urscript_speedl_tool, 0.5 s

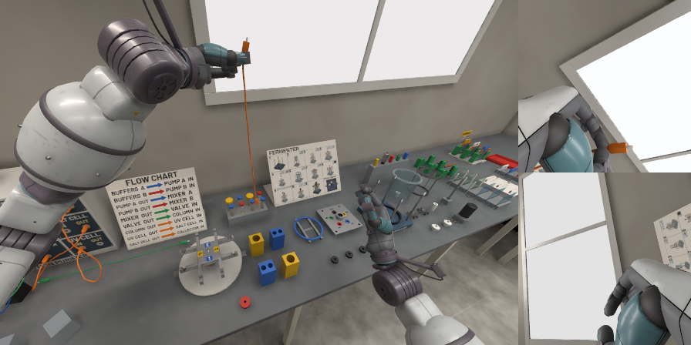R 284 343 394, -57 -79 24, 31 6 95, 6, tips 24 39 133, 26 78 135, 8 54 93. L -30 44 527, 88 0 48, 46 -29 -84, 0, tips 24 -48 133, 28 -64 136, 9 -54 88. Base. Camera 1536, 0 58 82, 100 0 0

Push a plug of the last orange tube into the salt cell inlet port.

speedl(in_tool([0.000, 0.000, 0.000, 0.00, 0.00, 0.00]), a=5) # right
rq_move(241) # right
set_thumb([0.000, 0.000, 0.000]) # right
set_index([0.000, 0.000, 0.000]) # right
set_middle([0.000, 0.000, 0.000]) # right
speedl(in_tool([0.000, 0.000, 0.000, 0.00, 0.00, 0.00]), a=5) # left
rq_move(254) # left
set_thumb([0.000, 0.000, 0.000]) # left
set_index([0.000, 0.000, 0.000]) # left
set_middle([0.000, 0.000, 0.000]) # left
set_base([0.000, 0.000, 0.000])
